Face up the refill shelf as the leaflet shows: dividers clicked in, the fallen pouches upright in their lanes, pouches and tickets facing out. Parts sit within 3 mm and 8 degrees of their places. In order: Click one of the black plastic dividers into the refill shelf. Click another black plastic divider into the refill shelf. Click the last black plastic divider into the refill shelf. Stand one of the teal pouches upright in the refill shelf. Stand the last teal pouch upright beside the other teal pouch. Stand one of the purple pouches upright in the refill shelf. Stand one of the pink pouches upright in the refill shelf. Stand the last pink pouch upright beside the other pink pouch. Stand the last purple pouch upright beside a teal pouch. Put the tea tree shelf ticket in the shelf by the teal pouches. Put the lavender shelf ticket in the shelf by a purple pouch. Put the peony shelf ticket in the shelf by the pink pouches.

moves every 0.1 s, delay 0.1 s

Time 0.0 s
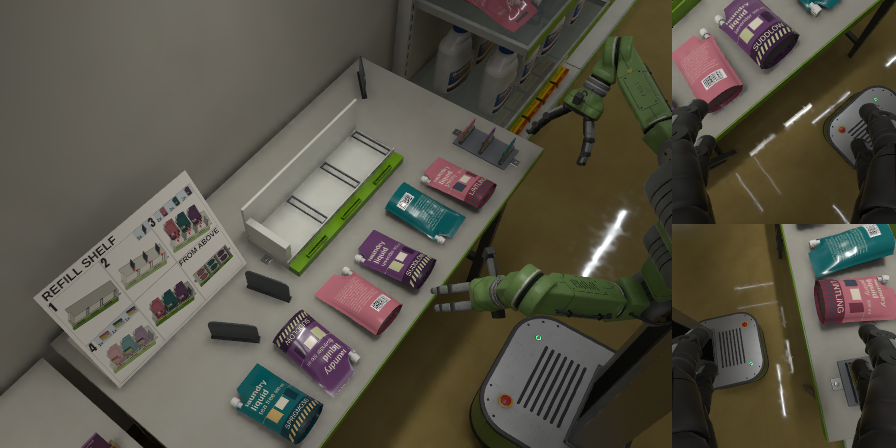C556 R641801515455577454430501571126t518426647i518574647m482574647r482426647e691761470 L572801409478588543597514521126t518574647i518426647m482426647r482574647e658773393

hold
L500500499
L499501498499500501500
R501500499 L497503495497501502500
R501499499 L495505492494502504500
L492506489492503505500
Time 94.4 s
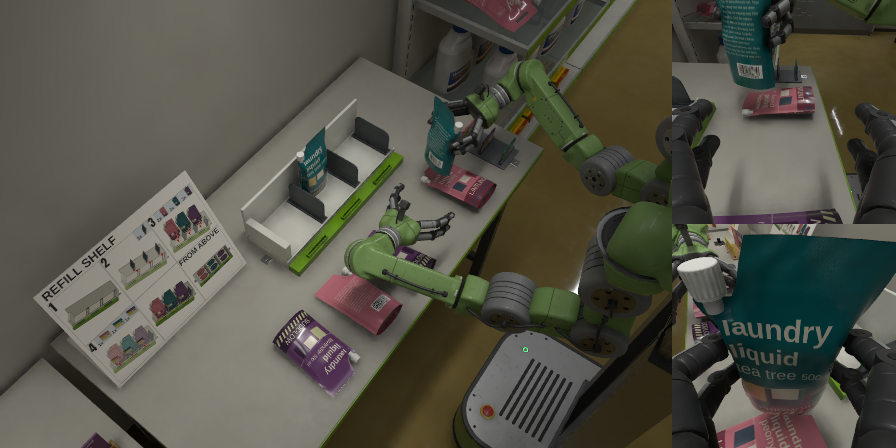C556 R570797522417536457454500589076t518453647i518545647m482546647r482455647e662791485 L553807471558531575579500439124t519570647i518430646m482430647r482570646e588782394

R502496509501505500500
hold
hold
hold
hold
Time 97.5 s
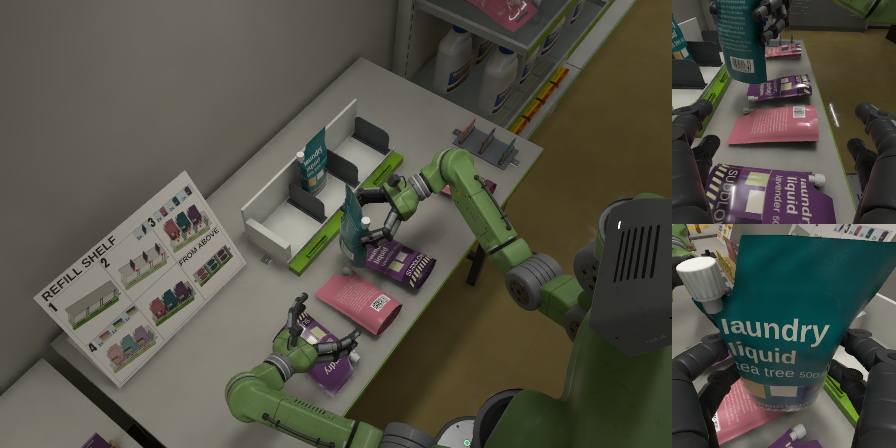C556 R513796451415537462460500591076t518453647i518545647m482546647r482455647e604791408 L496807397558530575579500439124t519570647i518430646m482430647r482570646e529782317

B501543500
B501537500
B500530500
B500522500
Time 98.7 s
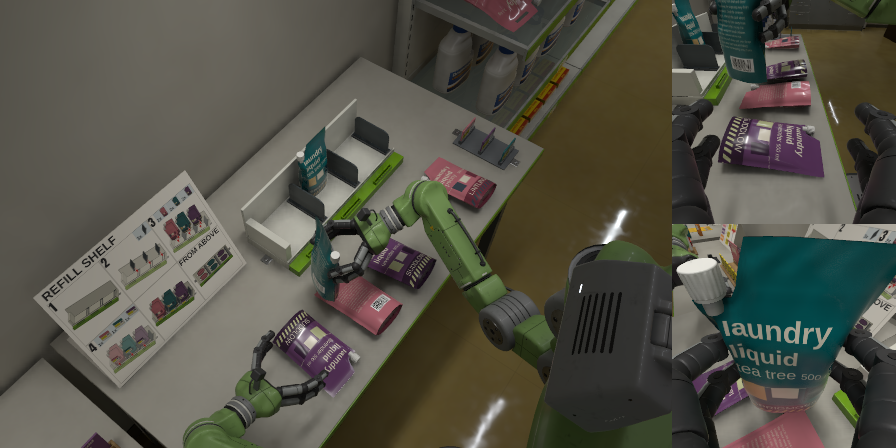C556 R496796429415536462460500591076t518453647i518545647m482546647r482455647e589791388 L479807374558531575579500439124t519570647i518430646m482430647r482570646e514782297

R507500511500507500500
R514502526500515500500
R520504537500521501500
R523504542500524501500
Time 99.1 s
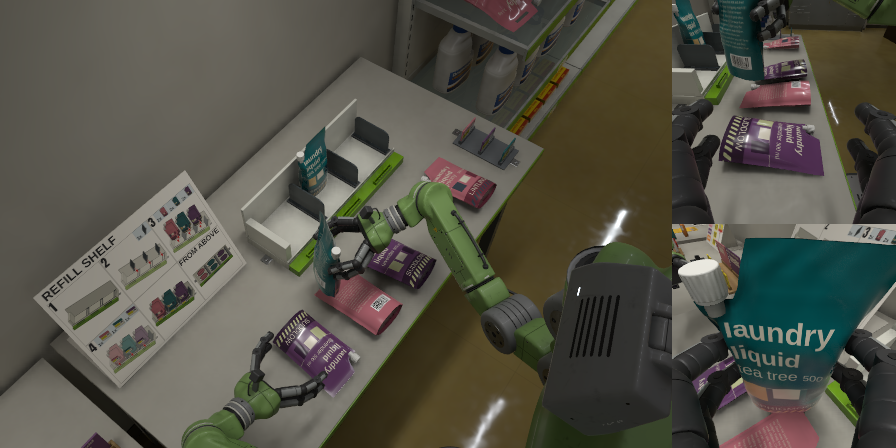C556 R498797434412537471469500595076t518453647i518545647m482546647r482454647e591792386 L479807374558531575579500439124t519570647i518430646m482430647r482570646e514782297

R524505545500526500500
R523505545501527500500
R522505546501528500500
R522505546501527500500
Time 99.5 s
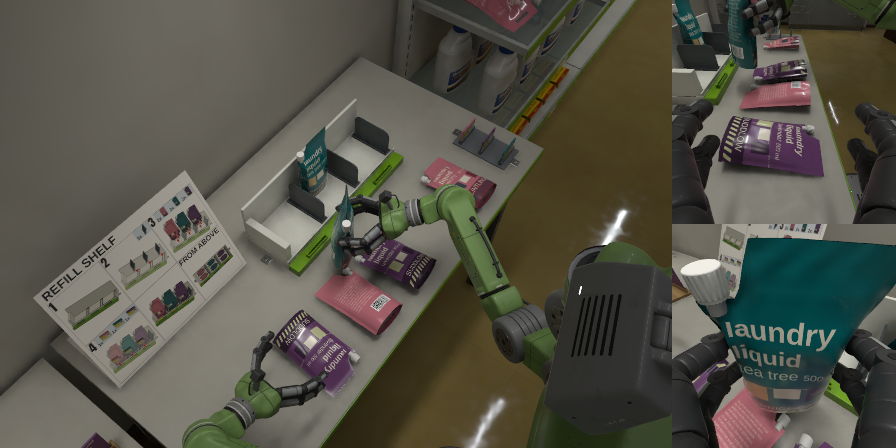C556 R506799451407536499499501600076t518453647i518545647m482546647r482454647e596795382 L479807374558531575579500439124t519570647i518430646m482430647r482570646e514782297

R522504546500527501500
R521505545500527501500
R515505545501526500500
R506505544501523500500
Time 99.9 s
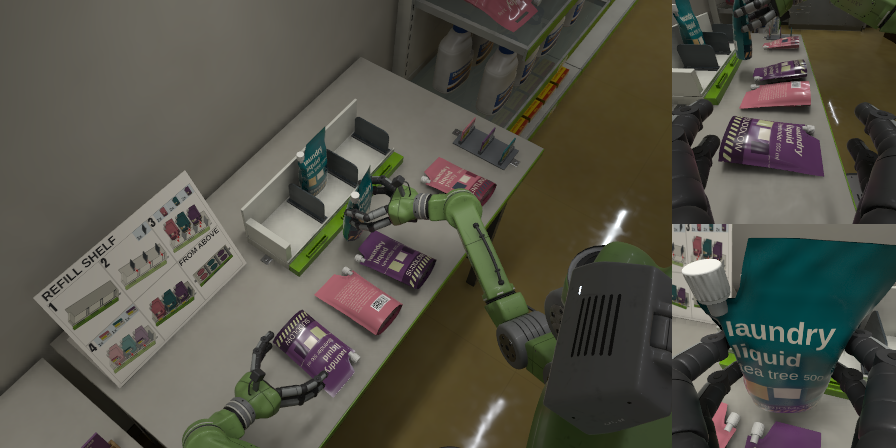C556 R516803474415536538541501591076t518453647i518545647m482546647r482454647e598796380 L479807374558531575579500439124t519570647i518430646m482430647r482570646e513782297

R490505539501515500500
R475505532501507500500
R467504528
R466504525
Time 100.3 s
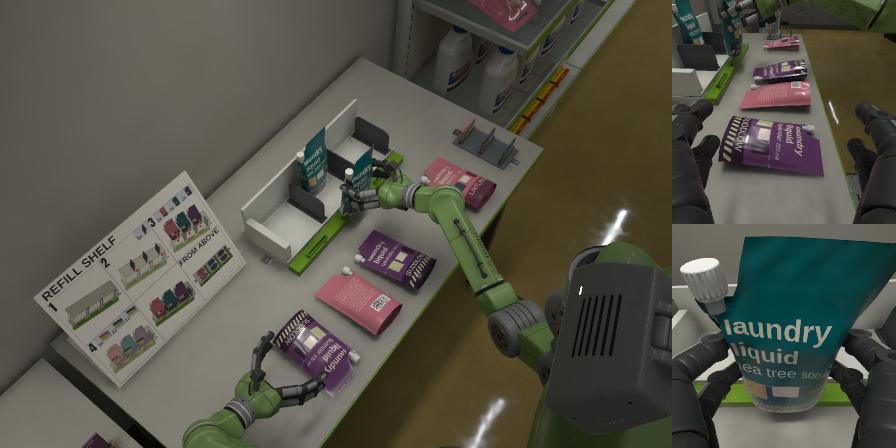C556 R513806492425536556560501580076t518453647i518545647m482546647r482454647e593795388 L479807374558531575579500439124t519570647i518430646m482430647r482570646e514782297

R472502520
R479500514
R489498506
hold
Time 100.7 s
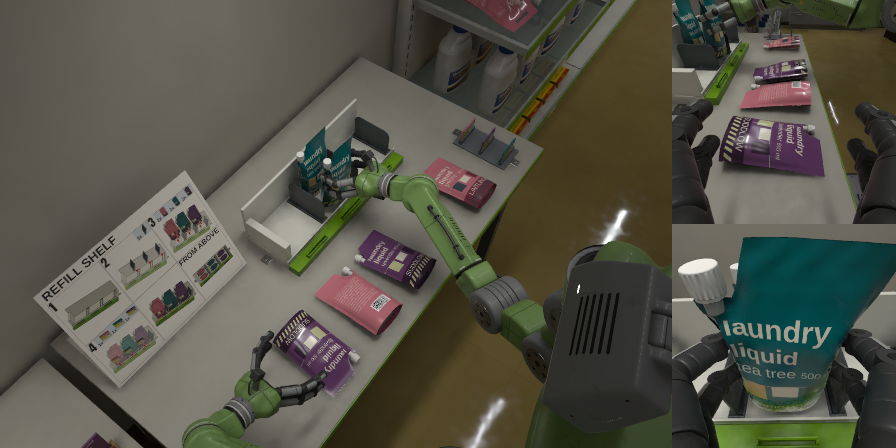C556 R501809501425536556560501580076t518453647i518545647m482546647r482454647e585791398 L479807374558531575579500439124t519570647i518430646m482430647r482570646e514782297

hold
hold
hold
hold
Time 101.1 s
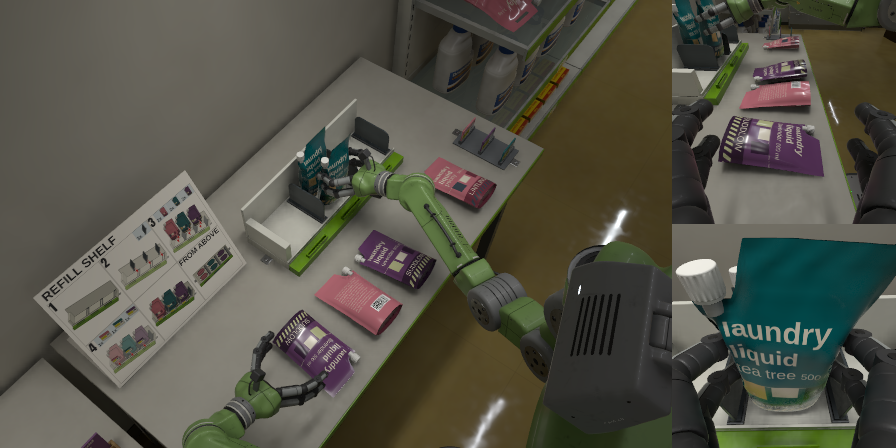C556 R500809502426536556560500580076t518453647i518545647m482546647r482454647e584791399 L479807374558531575579500439124t519570647i518430646m482430647r482570646e514782297

R500497499
R500497499
hold
hold
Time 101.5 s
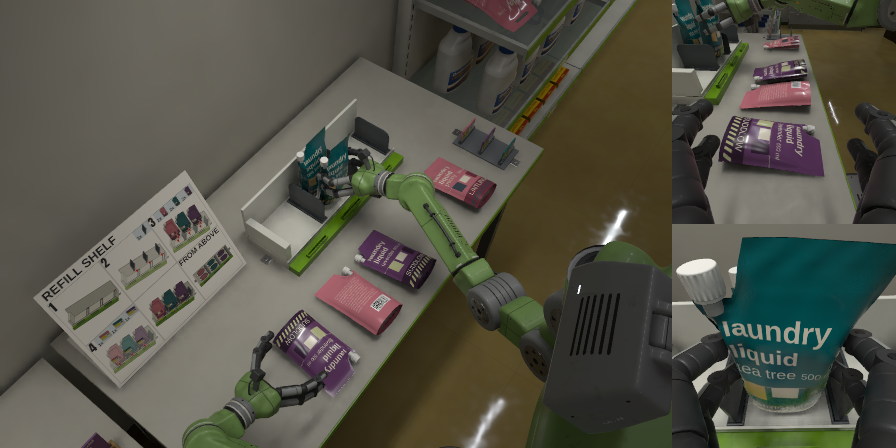C556 R500809502426536556560500580076t518453647i518545647m482546647r482454647e584791399 L479807374558531575579500439124t519570647i518430646m482430647r482570646e514782297

hold
hold
R502503498
R504508498
R504511498500501500500
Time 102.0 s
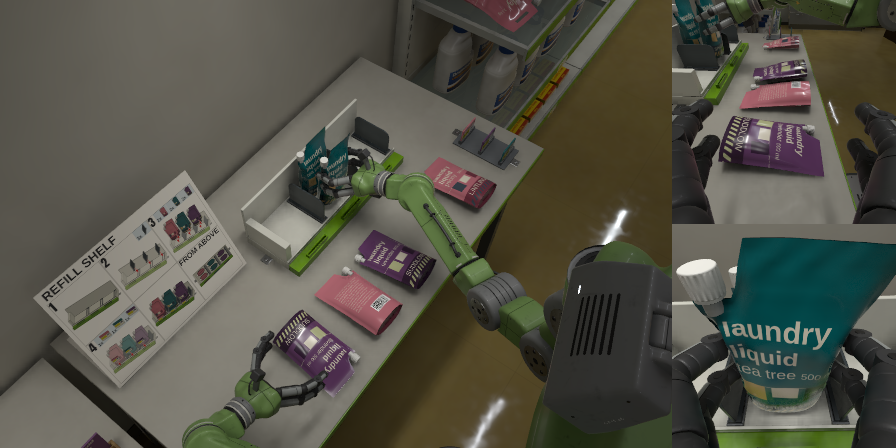C556 R500809502426536556560500580076t518453647i518545647m482546647r482454647e584791399 L479807374558531575579500439124t519570647i518430646m482430647r482570646e514782297

R503508499
R501508498
R501506499501500500500
hold
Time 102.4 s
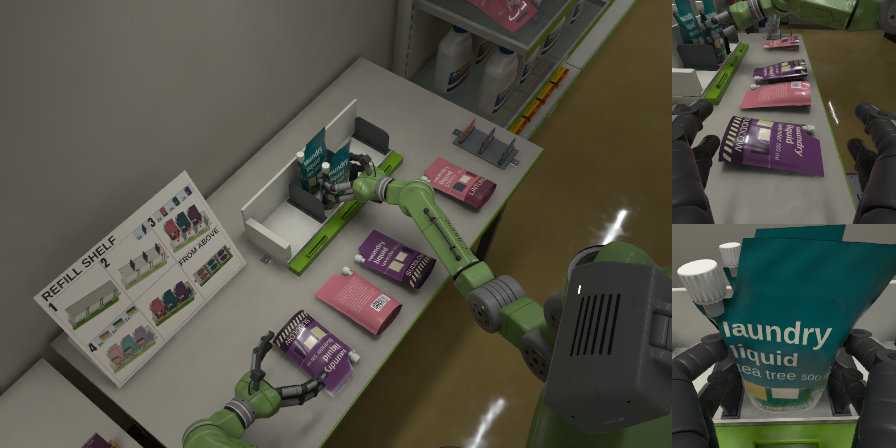C556 R501814502426536557561500579076t518453647i518545647m482546647r482454647e585792398 L479807374558531575579500439124t519570647i518430646m482430647r482570646e514782297

R501500498
R501499498
hold
hold
hold
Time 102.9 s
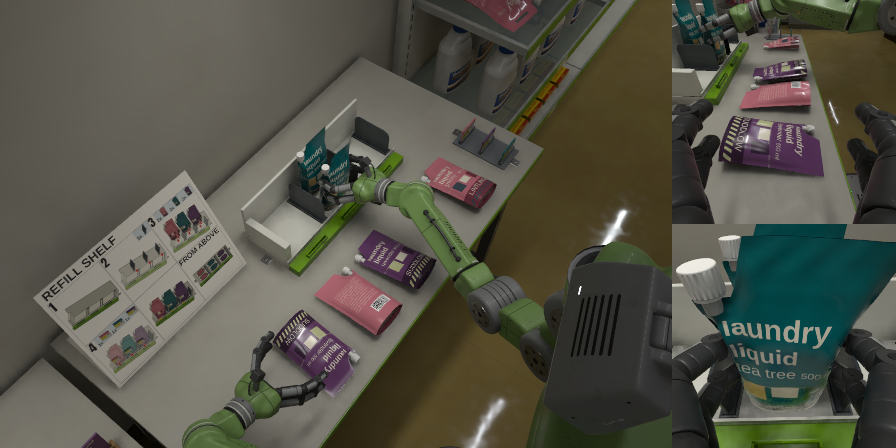C556 R501815502426536557561500579076t518453647i518545647m482546647r482454647e585793398 L479807374558531575579500439124t519570647i518430646m482430647r482570646e514782297

hold
R501499498t500501500i500498500m500498500r500502500
R502499498t500494500i500506500m500505500r500494500
Rt500488500i500513500m500512500r500487500
Rt500488500i500513500m500513500r500487500
Rt500490500i500511499m500511500r500489499
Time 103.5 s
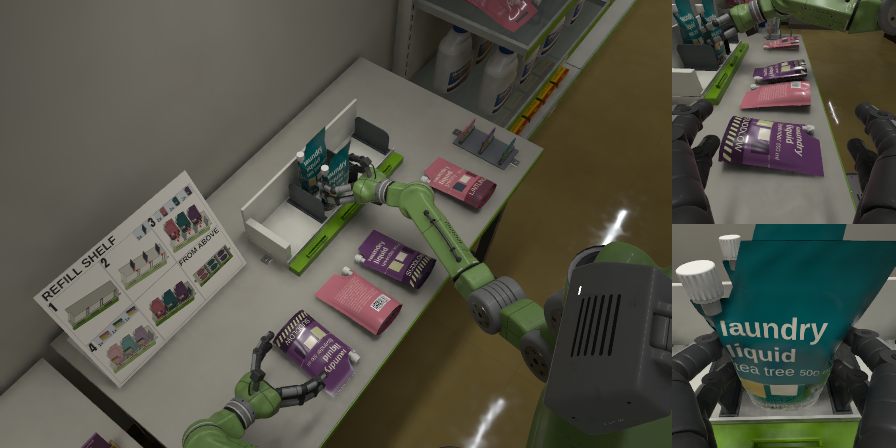C556 R501815502426536557561500579089t518447647i518552647m482552647r482448647e585793398 L479807374558531575579500439124t519570647i518430646m482430647r482570646e514782297

Rt500496500i500505499m500505500r500495499
Rt500499500
Rt500501500
Rr500501500
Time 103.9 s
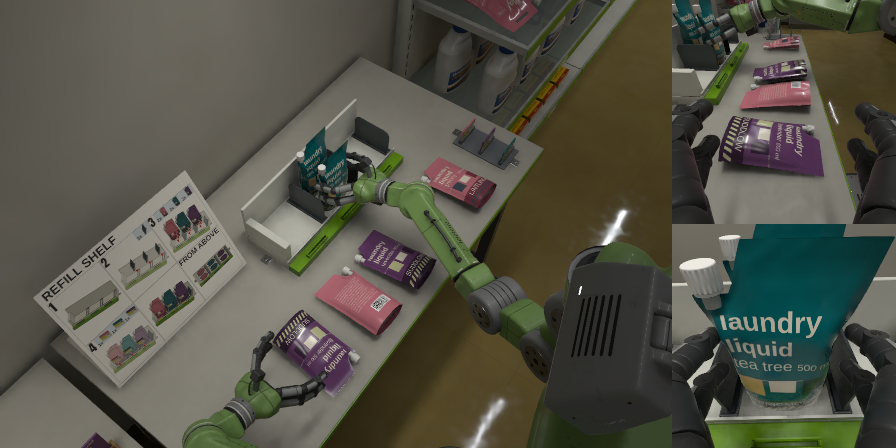C556 R501815502426536557561500579107t518438647i518561647m482561647r482438646e585793398 L479807374558531575579500439124t519570647i518430646m482430647r482570646e514782297

R502498498
R508495493
R515492488
R519489485
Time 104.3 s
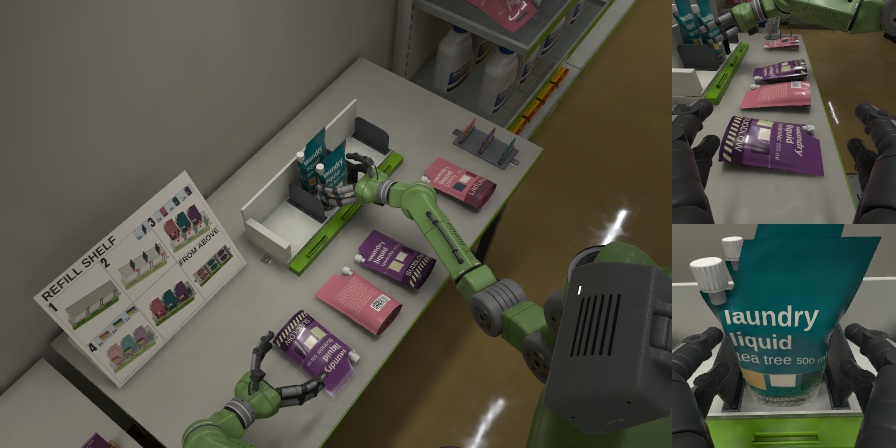C556 R502815501426536557561500579107t518439647i518561646m482561647r482439646e586793397 L479807374558531575579500439124t519570647i518430646m482430647r482570646e514782297

R520487484
R521484483
R521481483
R519482486
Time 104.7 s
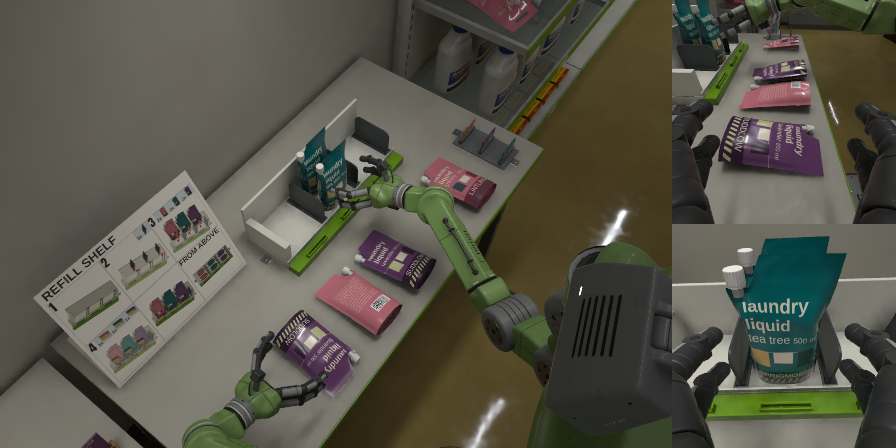C556 R511810494426536557561500579107t518439647i518561646m482561647r482439646e591795389 L479807374558531575579500439124t519570647i518430646m482430647r482570646e514782297

R514486489
R508492494
hold
hold
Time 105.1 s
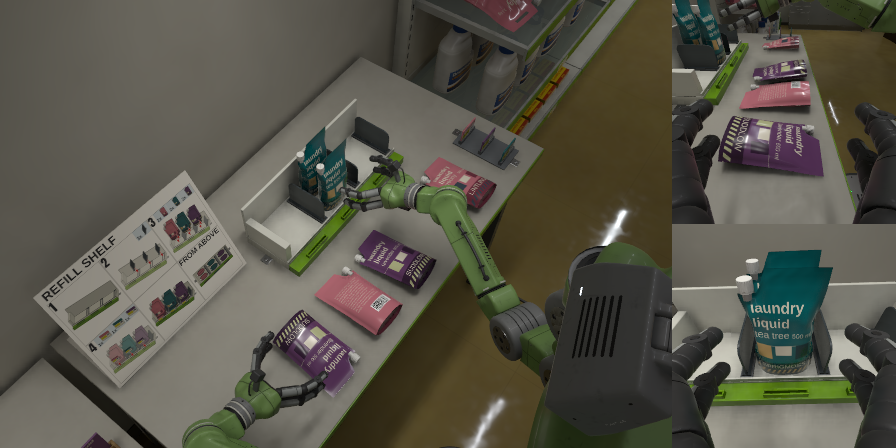C556 R517804490426536557561500579107t518439647i518561646m482561647r482439646e594795384 L479807374558531575579500439124t519570647i518430646m482430647r482570646e513782297

hold
hold
R499500491504494497500t500498500i500502500m500502500r500498500 L492494491497493500500
R497502483508488494500t500493500i500507500m500507500r500492500 L481489482494485500500
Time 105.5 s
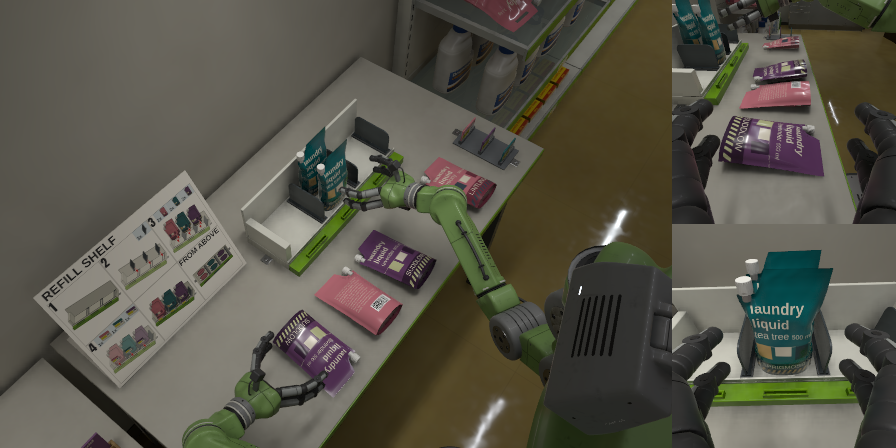C556 R516804489426536557560499580107t518439647i518561646m482561647r482439646e595795385 L479807374558531576580500439124t519570647i518430646m482430647r482570646e513782297

R495504474511482491500t500492500i500508500m500508500r500491500 L471484473492478500500
R493504469514478489500t500494500i500506500 L465481467490473500500
R492506467516475487500e501501499 L461478465489470500500e517500485
R492506466517474487500e500498501 L459478465488469500500e513506489
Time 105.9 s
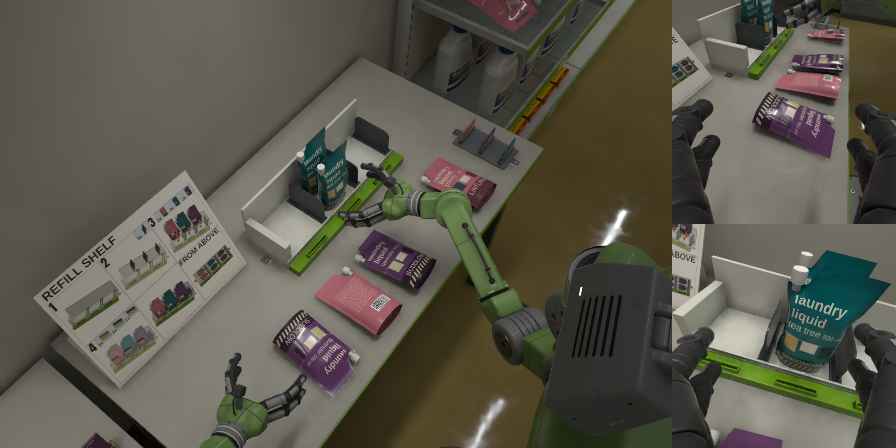C556 R514806480419537544540480590122t518431647i518569646m482569647r482430646e596797383 L467802364534540585593494465124t519570647i518430646m482430647r482570646e520781290

R491507466516474487500 L459478466488468500500
R490506465516474487500 L459478466487468500500
R491505465517473486500 L459477465487468500500
R491505465517473486500 L459477466488468500500
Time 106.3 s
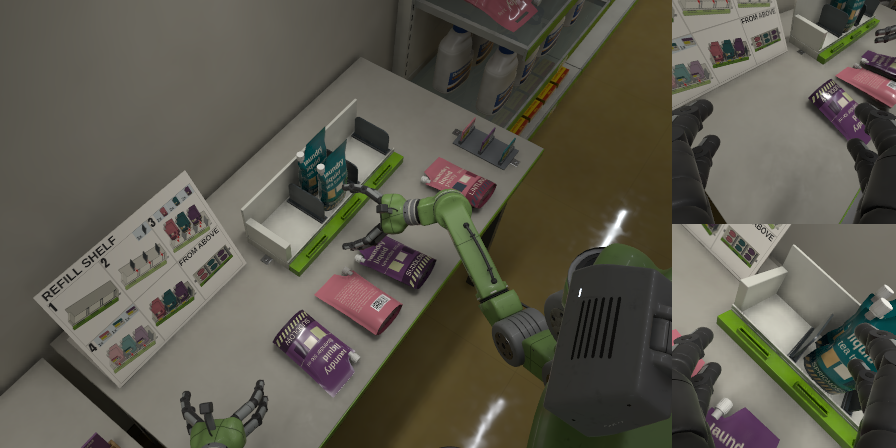C556 R509809463414547521494451587124t518430647i518570646m482570647r482430646e596796382 L446792348491557581598492517124t519570647i518430646m482430647r482570646e524781286

R491505465516473486500 L461479469489470501500
R490506464516474486500 L465482472489473501500
R490506464517474486500 L473485478491479501500
R490505465516474487500 L482490485494486500500
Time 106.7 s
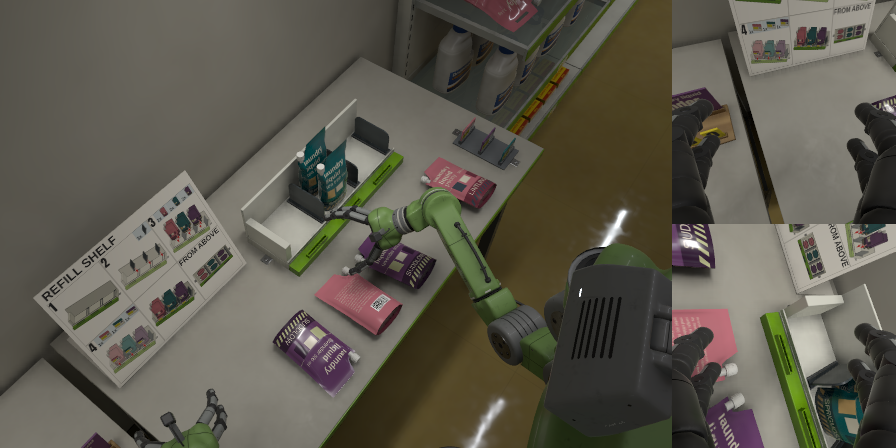C556 R506812450420559505458438567124t518430647i518570646m482570647r482430646e593795382 L431785336463567564585497552124t519570647i518430646m482430647r482570646e522777286

R490504465516473487500 L491494493497492500500
R490505464516473486500
R491505464517474486500
R491505464517474486500
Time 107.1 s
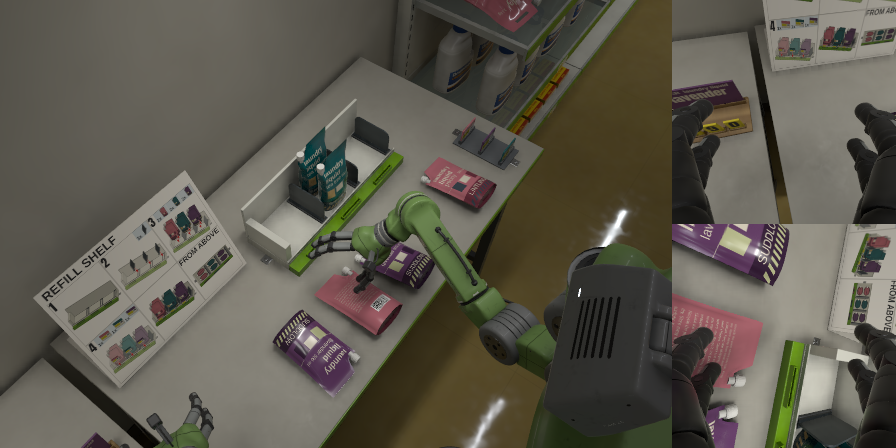C556 R501815433436576492424439523124t518430647i518570646m482570647r482430646e589793382 L425783332455571555577500564124t519570647i518430646m482430647r482570646e520775287

R490505464516474486500
R489505464516474486500
R490505464516475487500
R490506463516475487500
